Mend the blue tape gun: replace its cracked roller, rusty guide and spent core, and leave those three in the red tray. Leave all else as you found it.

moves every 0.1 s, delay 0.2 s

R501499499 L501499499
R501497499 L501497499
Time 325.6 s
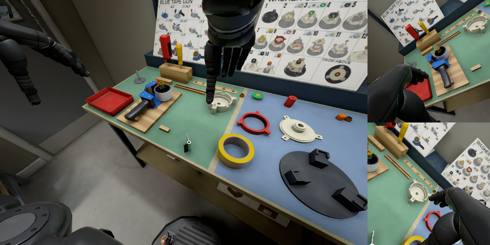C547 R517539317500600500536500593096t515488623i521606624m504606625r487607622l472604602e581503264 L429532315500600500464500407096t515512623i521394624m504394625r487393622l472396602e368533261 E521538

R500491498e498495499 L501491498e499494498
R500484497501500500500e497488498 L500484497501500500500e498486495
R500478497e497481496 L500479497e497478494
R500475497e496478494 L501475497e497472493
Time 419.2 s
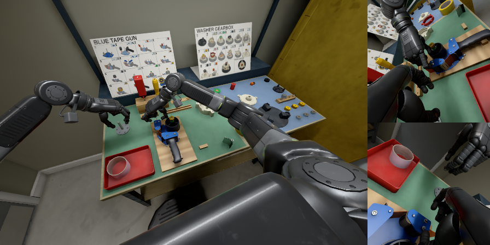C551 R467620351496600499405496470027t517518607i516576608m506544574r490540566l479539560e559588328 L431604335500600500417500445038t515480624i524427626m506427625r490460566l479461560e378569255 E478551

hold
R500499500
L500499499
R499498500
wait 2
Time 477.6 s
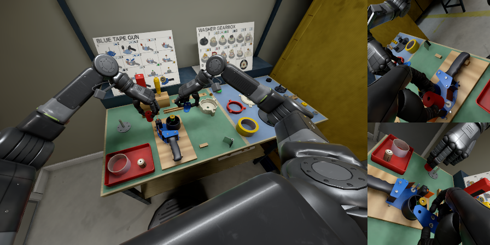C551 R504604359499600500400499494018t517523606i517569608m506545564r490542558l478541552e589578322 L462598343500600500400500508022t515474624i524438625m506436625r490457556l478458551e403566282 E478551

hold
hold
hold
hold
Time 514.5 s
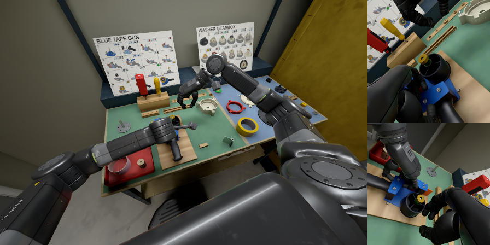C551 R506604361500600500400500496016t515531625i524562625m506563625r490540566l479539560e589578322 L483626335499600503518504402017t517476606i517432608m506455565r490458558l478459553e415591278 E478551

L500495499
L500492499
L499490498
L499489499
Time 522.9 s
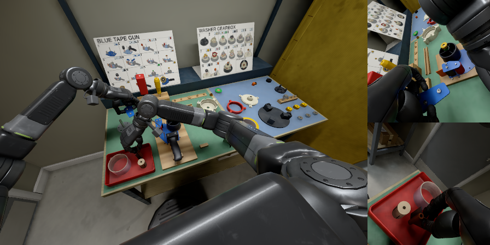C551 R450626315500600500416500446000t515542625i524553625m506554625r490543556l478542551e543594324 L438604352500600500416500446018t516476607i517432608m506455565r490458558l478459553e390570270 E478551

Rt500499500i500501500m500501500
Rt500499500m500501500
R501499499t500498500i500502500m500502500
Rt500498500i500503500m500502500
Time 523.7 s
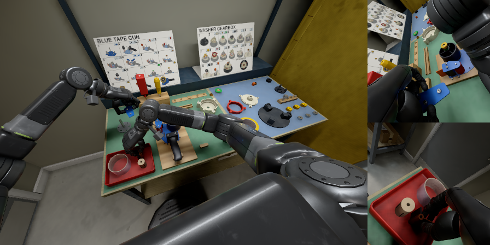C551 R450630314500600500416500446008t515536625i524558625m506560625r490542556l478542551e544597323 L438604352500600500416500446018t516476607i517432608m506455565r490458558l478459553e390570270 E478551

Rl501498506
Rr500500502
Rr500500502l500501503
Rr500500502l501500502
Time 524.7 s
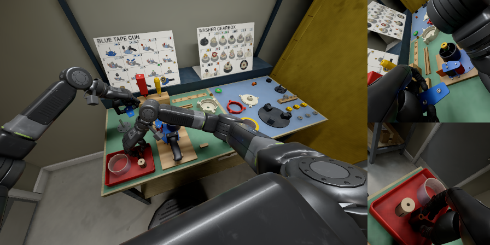C551 R450630314500600500416500446016t515531625i524562625m506562625r490541565l479539560e544596323 L438604352500600500416500446018t516476607i517432608m506455565r490458558l478459553e391570270 E478551

R503466500
R509466500500499500500i500501500m500501500
R525475503500497500500e518487509
R542487506500495500500
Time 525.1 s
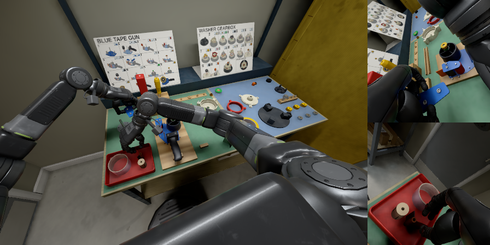C551 R450620315499600500416500446016t515531625i523562625m506562625r490541566l479539560e543593325 L438604352500600500416500446018t516476607i517432608m506455565r490458558l478459553e391570270 E478551

R553496508500494500500
R556499508499493500500
R558500509499493499500
R558500509500492499500
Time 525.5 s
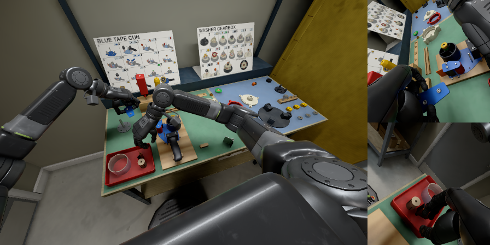C551 R467615317499600500420500440017t515531625i524563625m506563625r490541566l479539560e555590327 L438604352500600500416500446018t516476607i517432608m506455565r490458558l478459553e390570270 E478551

R557500509500492499500
R557501509500493500500
R557501508500493500500
R557500508500493499500
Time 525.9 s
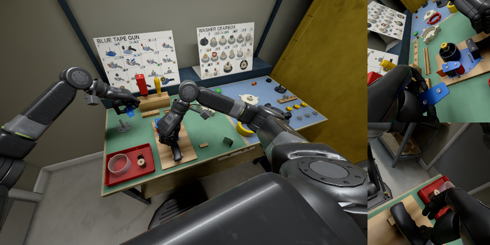C551 R490615321500600500427500432017t515531625i524563625m506563625r490541566l479539560e575588324 L438604352500600500416500446018t516476607i517432608m506455565r490458558l478459553e390570270 E478551

R556500508500493499500
R557500509499492499500
R557500509499492499500
R556500509500493499500
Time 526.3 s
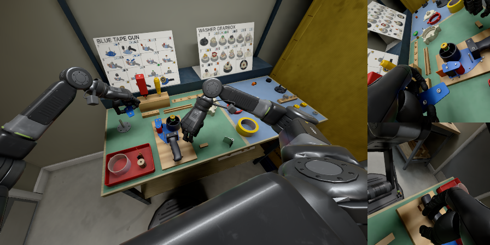C551 R514616325499600500434500425017t515531625i524563625m506563625r490541566l479539560e594583317 L438604352500600500416500446018t516476607i517432608m506455565r490458558l478459553e390570270 E478551

R556500508500493499500
R555500508500493500500
R553501508500493500500
R548502507500494499500
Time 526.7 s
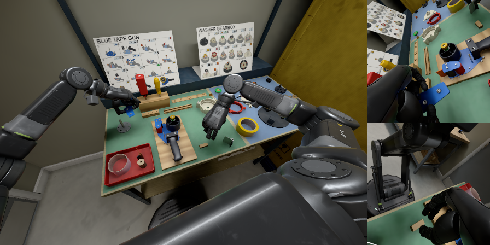C551 R537616329499600500442500419017t515531625i524563625m506563625r490541566l479539560e608574308 L438604352500600500416500446018t516476607i517432608m506455565r490458558l478459553e390570270 E478551

R535507505500496499500
R522511502500497499500
R511509501
hold
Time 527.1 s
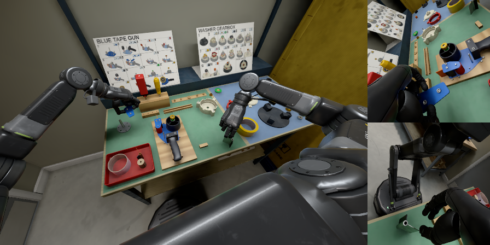C551 R554619332499600500448499415017t515531625i524563625m506563625r490541566l479539560e616566301 L438604353500600500416500446018t516476607i517432608m506455565r490458558l478459553e390570271 E478551

R500499499
hold
hold
hold
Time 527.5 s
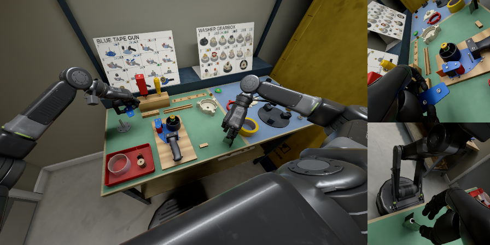C551 R556620332500600500449500414017t515531625i524563625m506563625r490541566l479539560e617566300 L438604352500600500416500446018t516476607i517432608m506455565r490458558l478459553e390570270 E478551

hold
R498498498
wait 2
R499499499
hold
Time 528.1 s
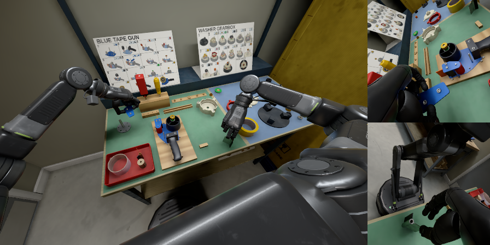C551 R556620332500600500449500414017t515531625i524563625m506563625r490541566l479539560e617566300 L438604352500600500416500446018t516476607i517432608m506455565r490458558l478459553e390570271 E478551

R500503499
R500510499
R499516499
R499518500
R499518500501501500500
R500516499e499502501
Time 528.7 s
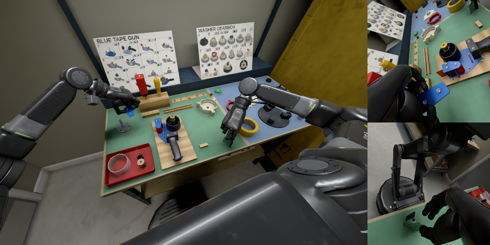C551 R556623332500600500449500414017t515531625i524563625m506563625r490541566l479539560e616567300 L438604353500600500416500446018t516476607i517432608m506455565r490458558l478459553e390570271 E478551

R500512499e500499501 Lt501498498i500504499
Re499499502
R499500499
hold
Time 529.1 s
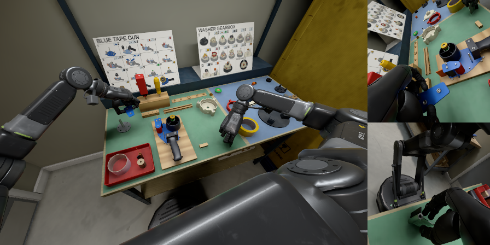C551 R556631332500600500448500415017t515531625i524563625m506563625r490541566l479539560e616568300 L438604352500600500416500446018t517476607i517432608m506455565r490458558l478459553e390570271 E478551

Rt500507500i500495500m500495500
hold
Rt500507499i500495500m500495500
Rt500506499i500495500m500495500
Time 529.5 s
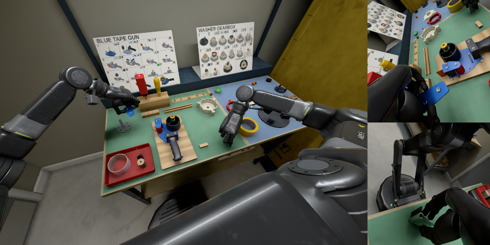C551 R556631332500600500448500415015t515532625i524562625m506562625r490541566l479539560e616568300 L438603352500600500416500446018t518476606i517432608m506455565r490458558l478459553e390570271 E478551

Rt500506500i500495500m500495500
Rt500504500i500494500m500495500
Rt500500499i500498499m500499499
Rt501507497i499497498m500496498r500500499l500500499
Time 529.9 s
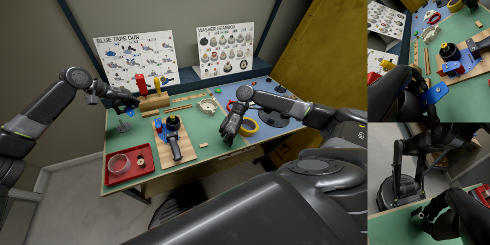C551 R556631332500600500448500415000t515540624i524555626m506556626r490541566l479539560e616568300 L438604352500600500416500446018t518476606i517432608m506455565r490458558l478459553e390570271 E478551

Rt502514494i498495497m499494496r500500497l500500497
Rt502517493i498493497m499493496
Rr500500497l501500497
R499492499t502515494r500500497l501501497
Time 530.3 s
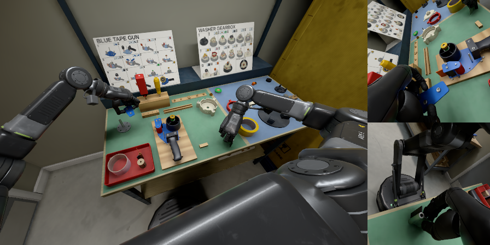C551 R556631332500600500448500415000t515541624i523554625m506554625r490541565l479539559e616568300 L438604352500600500416500446018t518476606i517432608m506455565r490458558l478459553e390570271 E478551

R499479499r500500497
R499468499r500500497l500500498
R498462498r500500497l500500498 Lt499499499
R487466500
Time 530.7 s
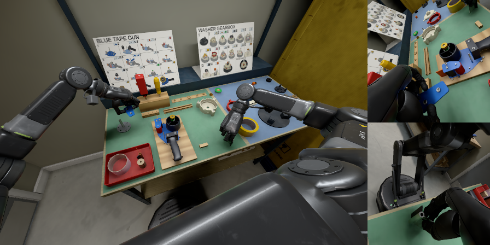C551 R556628332500600500448500415000t515542623i523554625m506554624r490541561l479540555e616567300 L438604352500600500416500446018t518476606i517432608m506455565r490458558l478459553e390570270 E478551

R470475501r500501497l500501498
R454484503500501500500
R445489504
R440491504500501500500
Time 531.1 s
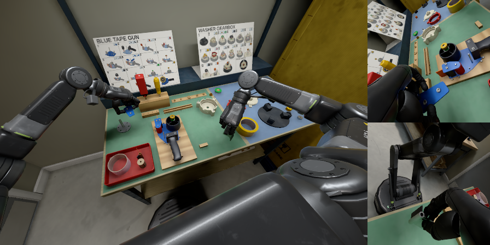C551 R553616333500600501448500415000t515542623i523554625m506554624r490540559l479540553e614567303 L438603353500600500416500446018t517476606i517432608m506455565r490458558l478459553e390570271 E478551

R441491503500501500500r499501499l500501499
R441491503500501500500
R441492503500501500500
R441492503
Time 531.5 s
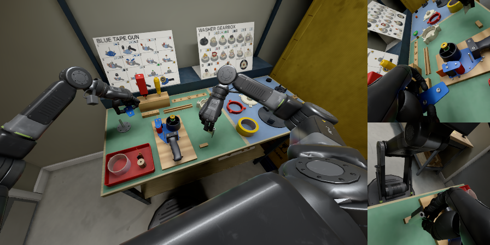C551 R530612334500600500447500415000t515542623i523554625m506554624r490541557l479540552e599577315 L438604352500600500416500446018t517476606i517432608m506455565r490458558l478459553e390570270 E478551

R441491503501501500500
R441491504501502501500e449499520
R442491504
R444493503
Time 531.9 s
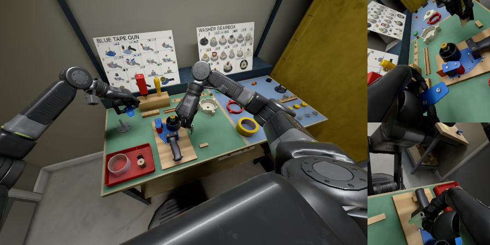C551 R503608337501600500446500416000t515542623i523554625m506554624r490542556l478541551e578582326 L438604352500600500416500446018t517476606i517432608m506455565r490458558l478459553e390570270 E478551

R447494502500501500500
R457501502
R472509502
R486512501501500501500t501514494m500494497r500501499
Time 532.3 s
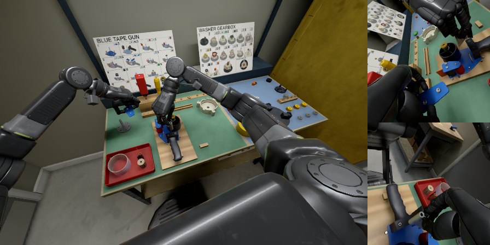C551 R480606338501600500444500417000t515542623i523554625m506554624r490542556l478541551e557580332 L438603352500600500416500446018t517476606i517432608m506455565r490458558l478459553e390570270 E478551

R496507500
R500501499
Lt499499500i501505498
hold
